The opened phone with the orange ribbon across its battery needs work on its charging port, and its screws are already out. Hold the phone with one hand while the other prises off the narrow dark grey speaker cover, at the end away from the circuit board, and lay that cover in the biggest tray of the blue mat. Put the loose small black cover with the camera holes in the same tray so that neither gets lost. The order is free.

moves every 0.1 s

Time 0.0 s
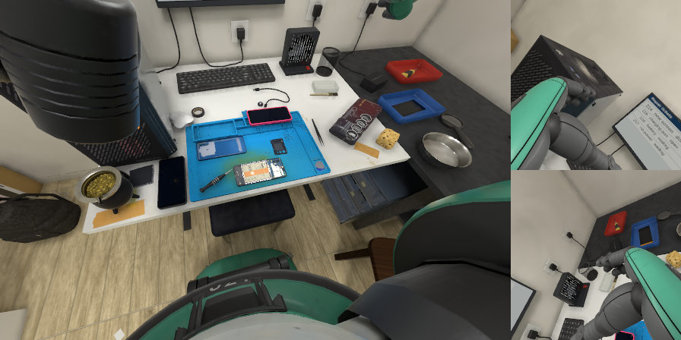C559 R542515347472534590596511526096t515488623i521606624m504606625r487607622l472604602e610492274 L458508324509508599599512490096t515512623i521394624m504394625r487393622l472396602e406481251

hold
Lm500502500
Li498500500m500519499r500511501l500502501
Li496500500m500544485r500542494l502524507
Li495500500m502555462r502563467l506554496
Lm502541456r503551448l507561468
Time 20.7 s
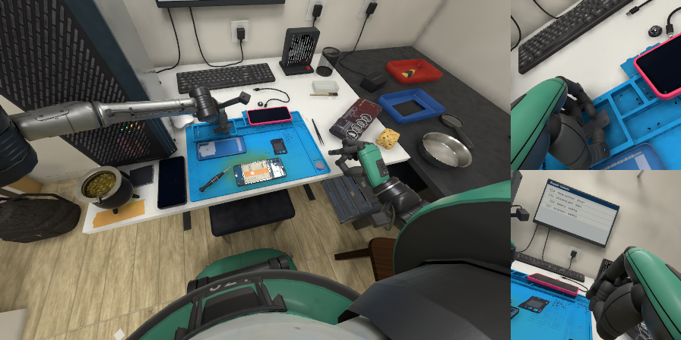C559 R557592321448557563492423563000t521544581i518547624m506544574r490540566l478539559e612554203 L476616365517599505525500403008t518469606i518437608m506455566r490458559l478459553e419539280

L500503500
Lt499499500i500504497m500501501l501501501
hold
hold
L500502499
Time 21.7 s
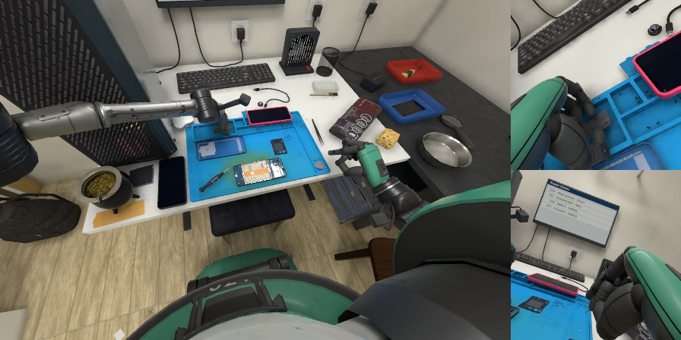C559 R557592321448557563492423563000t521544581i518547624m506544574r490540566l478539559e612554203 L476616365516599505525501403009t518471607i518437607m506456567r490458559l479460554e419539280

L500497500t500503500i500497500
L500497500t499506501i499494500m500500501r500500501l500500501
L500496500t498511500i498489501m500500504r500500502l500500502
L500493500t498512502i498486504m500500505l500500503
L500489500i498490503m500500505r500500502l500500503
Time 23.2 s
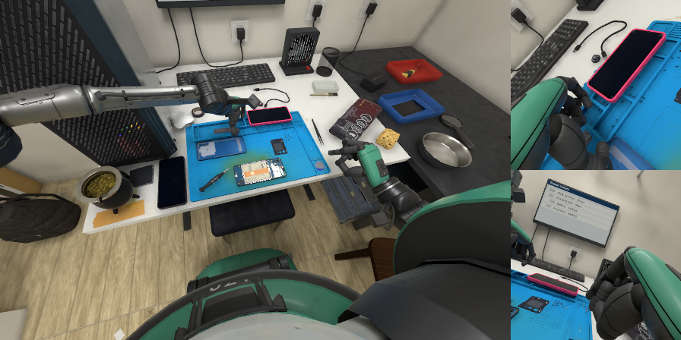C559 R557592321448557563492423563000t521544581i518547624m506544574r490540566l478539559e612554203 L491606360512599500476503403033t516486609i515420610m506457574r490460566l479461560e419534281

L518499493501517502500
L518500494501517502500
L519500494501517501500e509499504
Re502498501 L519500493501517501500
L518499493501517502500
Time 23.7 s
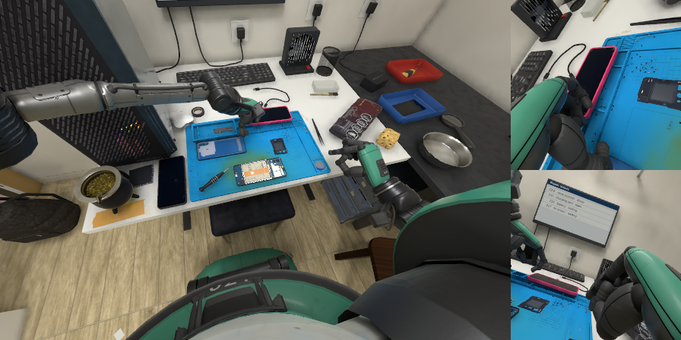C559 R557592321447557563492423563000t521544581i518547624m506544574r490540566l478539559e612553203 L501606356509600498446503416033t516486609i515420610m506457574r490460566l479461560e424533283

L518499493501518502500
L518500493501518502500
L519499493501517502500
L518499493501517502500
L518499494502518501500
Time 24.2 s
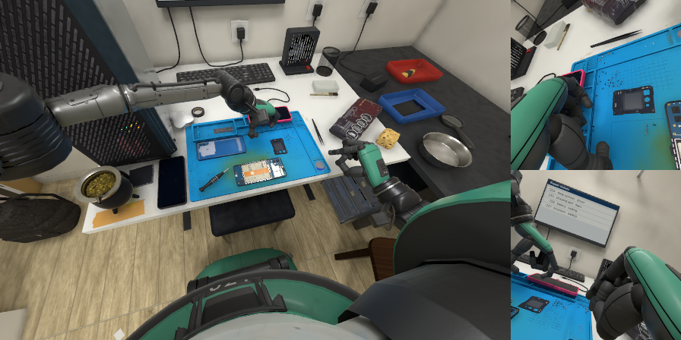C559 R557592321448557563492423563000t521544581i518547624m506544574r490540566l478539559e612553203 L511606352504600497423501436033t516486609i515420610m506457574r490460566l479461560e430538284

L518500493502518501500
L518500493501517502500
L519500493501517502500
L519500494501517502500
L518502494501516502500
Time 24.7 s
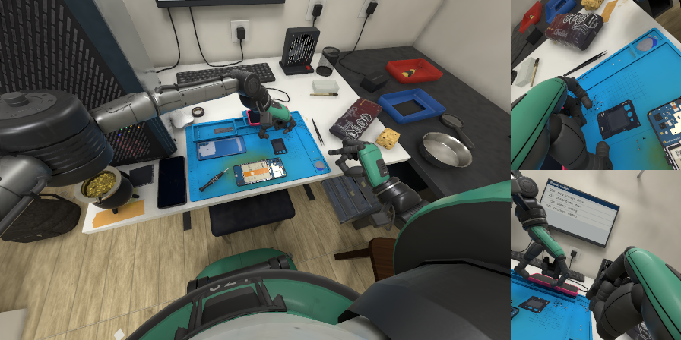C559 R557592321448557563492423563000t521544581i518547624m506544574r490540566l478539559e612553203 L522606349500600499405500468033t516486609i515420610m506457574r490460566l479461560e440543285

L512507496501512501500
L506511498501506501500
L502508499
hold
hold
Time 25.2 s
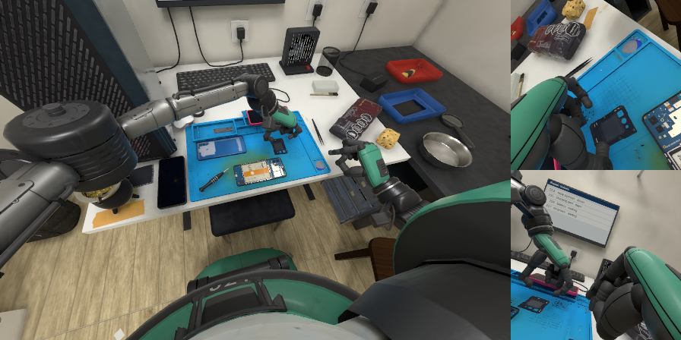C559 R557592321448557563492423563000t521544581i518547624m506544574r490540566l478539559e612553203 L525610347498600500402498479033t516486609i515420610m506457574r490460566l479461560e446546285

hold
L498507499500501500500
L496514498
L497515498
L499513499
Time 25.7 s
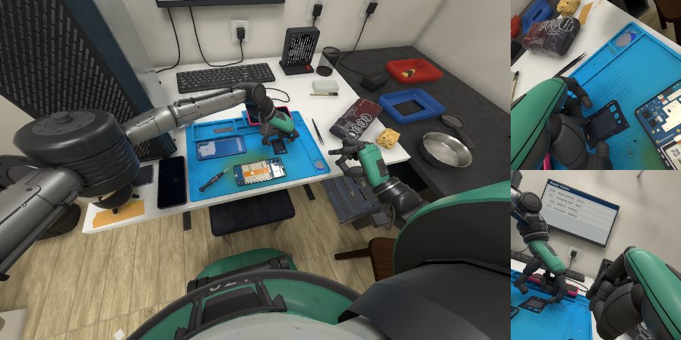C559 R557592321448557563492423563000t521544581i518547624m506544574r490540566l478539559e612553203 L524615347498600500402498479033t516486609i515420610m506457574r490460566l479461560e446549284

L500510500
L500507500
L500504500
L500504500
hold
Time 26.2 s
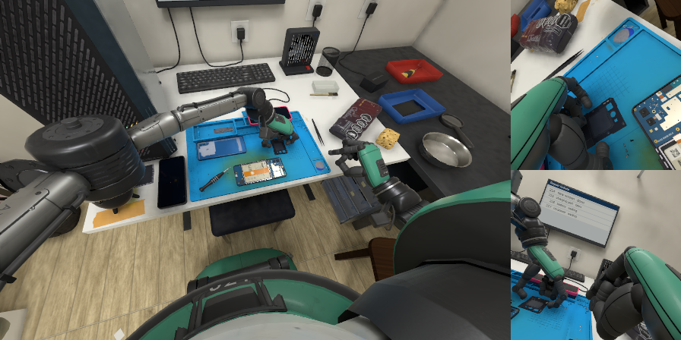C559 R557592321448557563492423563000t521544581i518547624m506544574r490540566l478539559e613553204 L524618347499600500402499479033t516486609i515420609m506457574r490460566l479461560e447550284

Li500499501
hold
Lt499500500
Lt500497498i500503499
L499504499500500500500t501495497i501505498
L499503499
L499502500500500500500t501496499i501504500
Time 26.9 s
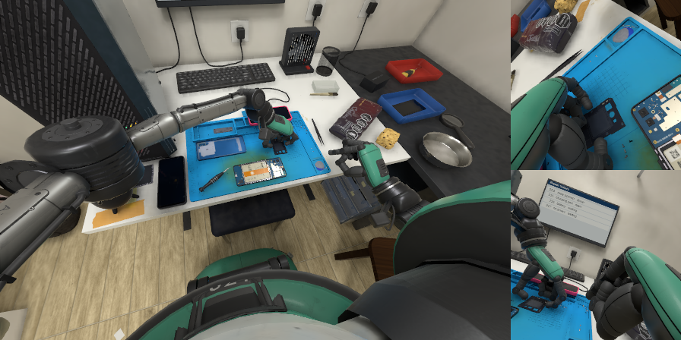C559 R557592321447557563492423563000t521544581i518547624m506544574r490540566l478539559e612553203 L524618347499600500402499479027t516482607i516424607m506457574r490460566l479461560e447551284

L499501500t500495500i500505501
Lt500496500
Lt500499500i500502500
Lt500497499i501505498m500500498r500500498l500500498
Lt500494498i501507497m500500497r500500497
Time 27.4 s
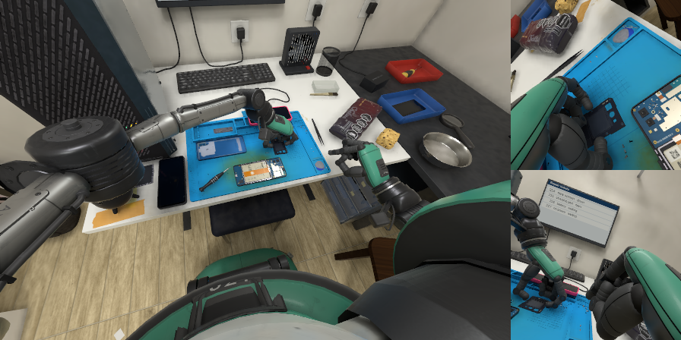C559 R557592321447557563492423563000t521544581i518547624m506544574r490540566l478539559e612553203 L524618347499600500402499479026t516481607i516425608m506457573r490460565l479461559e447551284

L499499500t500493498m500500497l501500497
L499496500i501508498m500500497r500500497
L499492500m500500497r500500497l501499497
L500488500m500500497
L500484500m500500497r500500497l500500498
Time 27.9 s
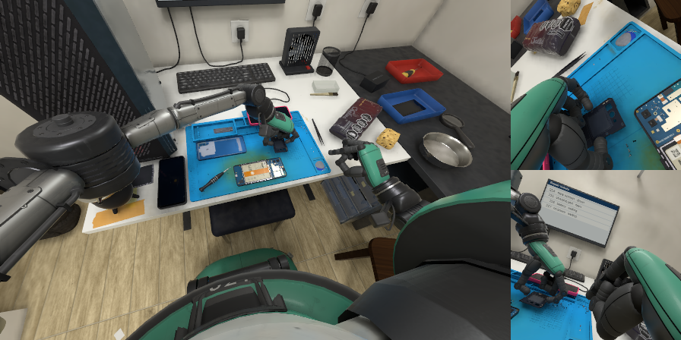C559 R557592321447557563492423563000t521544581i518547624m506544574r490540566l478539559e612553203 L524615347499600500402499479026t516481607i516425608m506456568r490460561l479460555e446549284

L500483500m500500497l500500498
L500489499
Lm500500497r500499498l500499498
L500500500
hold
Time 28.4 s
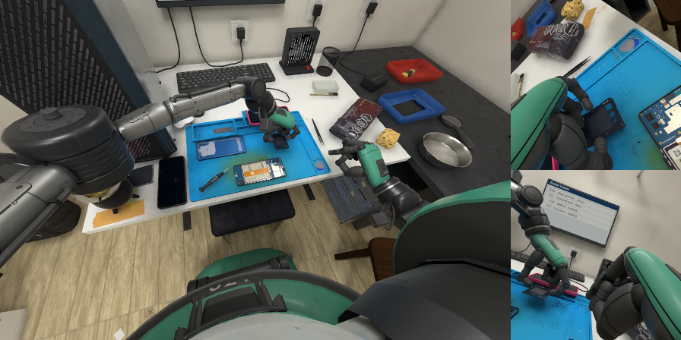C559 R557592321448557563492423563000t521544581i518547624m506544574r490540566l478539559e612553203 L524611347499600500402499479026t516481607i516425608m506456564r490459557l479460552e444547285

Lm500499499r499499499l500499499
L497499500500497500500
L493498501500494501500
L486497503501490502500r500499499l500499499
L480497505502485503500
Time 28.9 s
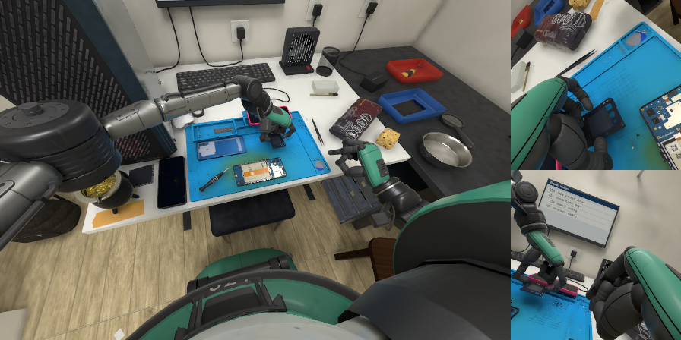C559 R557592321447557563492423563000t521544581i518547624m506544574r490540566l478539559e612553203 L521610348497600501404498471026t516481607i516425608m506455563r490458556l478459551e440546285

L477497505502483503500
L477497504502483503500
L478496505502483503500e483482499
L478496505502482503500e486481499
L478496505502482503500e488484499
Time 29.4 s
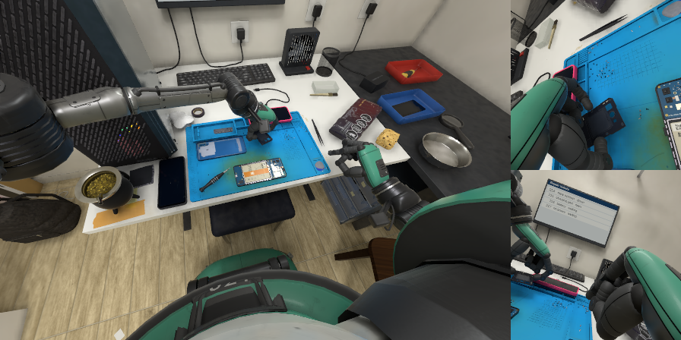C559 R557592321447557563492423563000t521544581i518547624m506544574r490540566l478539559e612554203 L507608351490599503422494438026t516481607i516425608m506455563r490458556l478458551e430537284

L478497505502483503500e490487499
L478496506502483503500e492488499
L478496506501482503500
L477498505501482503500
L478499505502483504500
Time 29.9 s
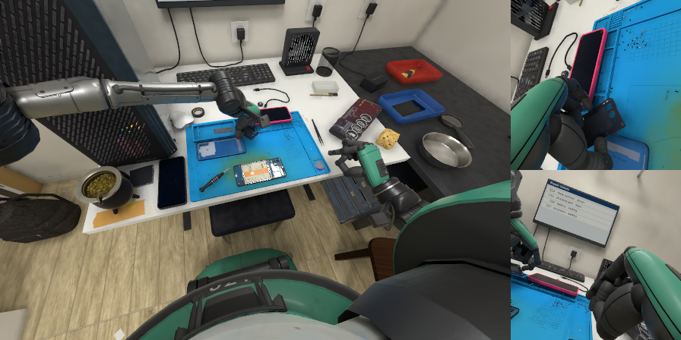C559 R557592321447557563492423563000t521544581i518547624m506544574r490540566l478539559e612554203 L494606354484599502447493416026t516481607i516425608m506455563r490458556l478458551e425532283

L479500506502483504500
L478502506502482503500
L478503506502482503500e500497500
L478503505502483504500
L478503506502483504500
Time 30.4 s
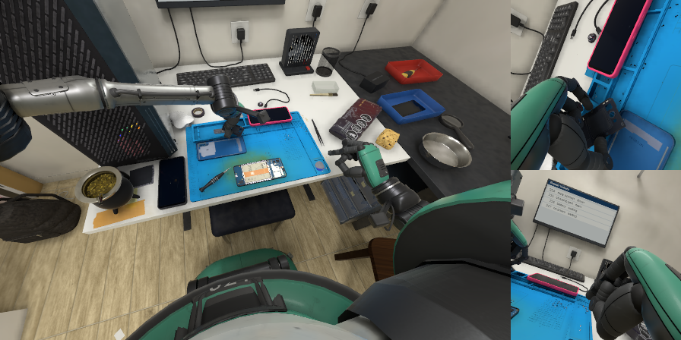C559 R557592321448557563492423563000t521544581i518547624m506544574r490540566l478539559e612554203 L482608357478597500478494403026t516481607i516425608m506455563r490458556l478458551e424531283

L478503506502483504500
L478503506502483503500
L478503506502483503500
L478503506502482504500e506501502
L479503506502483504500e508500503
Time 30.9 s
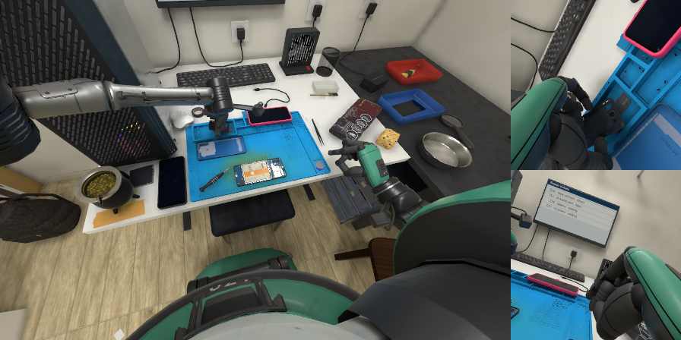C559 R557592321448557563492423563000t521544581i518547624m506544574r490540566l478539559e613553203 L470609360473596495511498401026t516481607i516425608m506455563r490458556l478458551e425532284

L481503506502485503500
L484503505502488502500
L491506502501493502500
L497509500
L500509500
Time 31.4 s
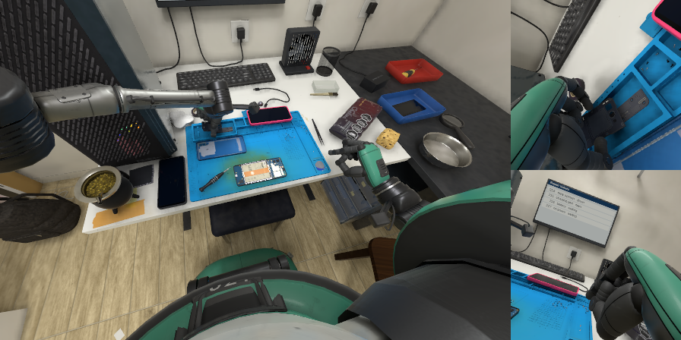C559 R557592321448557563492423563000t521544581i518547624m506544574r490540566l478539559e612553203 L464612361471595492526500403026t516481607i516425608m506455563r490458556l478458551e428534284

L500508500500500500500
L500506500
L500503500
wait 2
Lt500496499i501504499
L500499500t501500500i500501500
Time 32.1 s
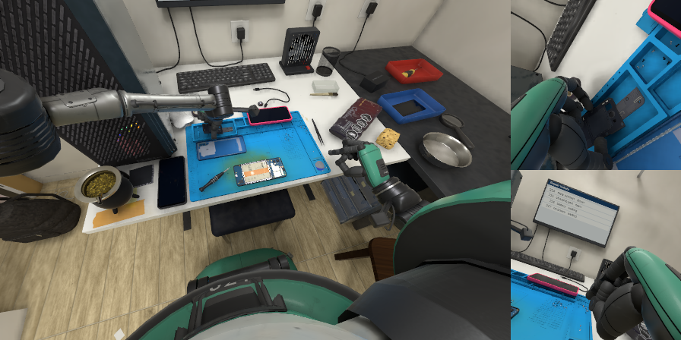C559 R557592321448557563492423563000t521544581i518547624m506544574r490540566l478539559e612553203 L464614361471595493526500403026t516481607i516425607m506455563r490458556l478458551e429535284

Lt499501500i500499500
L500498500t499502500i500498500
Lt499503501i499497500
L500497500t499507506i499493507m500501505r500500503l500502503
L500496500m500500506r500501504l500501503
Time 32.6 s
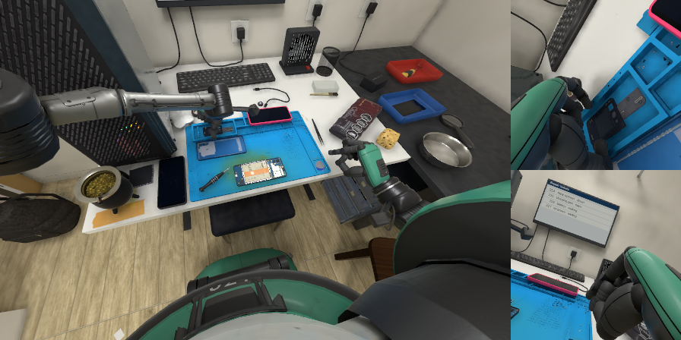C559 R557592321447557563492423563000t521544581i518547624m506544574r490540566l478539559e612553203 L464614361471595492526500403030t516484608i516422608m506455563r490458556l478458551e428535284

L500493500m500500506r500502507l501502506
L499490500i500497502m500500506r500500504l501501503
L500485498m500501505r500500504l501502503
L503477489504500498500r500500502l501501503e487483497
L508470479508501497500r500500502
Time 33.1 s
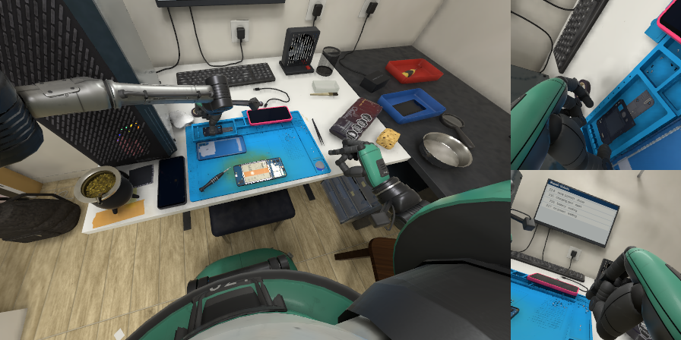C559 R557592321447557563492423563000t521544581i518547624m506544574r490540566l478539559e612553203 L464608360471596493526501403038t515489613i515417615m506457573r490459563l479461557e425530283

L510471470511501496500r500500502
L513475465512501495500l500500501
L513477463513502495500r500501501e481486490
L513478463513502496500e484487491
L513478463513501496500e488491493
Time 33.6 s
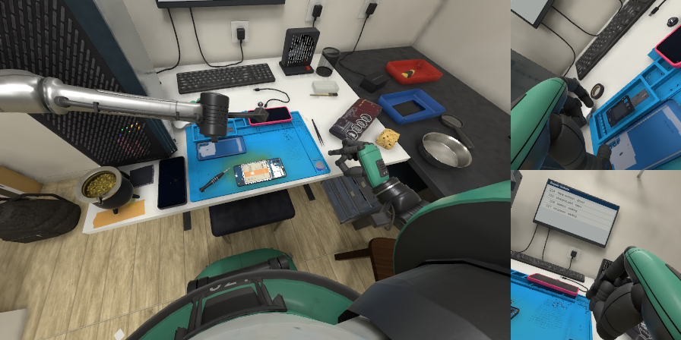C559 R557592321447557563492423563000t521544581i518547624m506544574r490540566l478539559e612554203 L471594344479596517524522405037t515489613i515417615m506457574r490459566l479461559e414522278

L513479464513501495500e492494495
L510484473510501496500
L506491484505501498500
L503496493502500499500
hold
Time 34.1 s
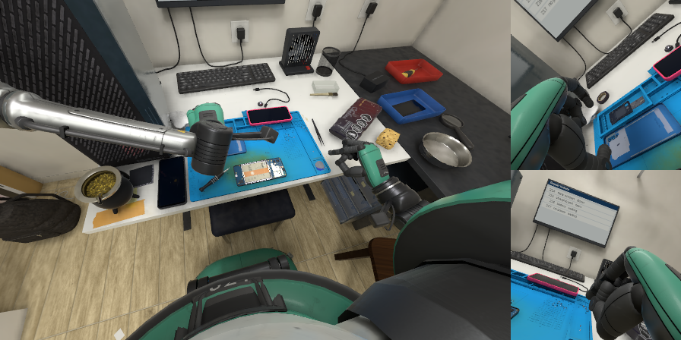C559 R557592321447557563492423563000t521544581i518547624m506544574r490540566l478539559e612553203 L477585331485593534524537410037t515489613i515417615m506457574r490460566l479461559e411520277

hold
hold
hold
hold
hold
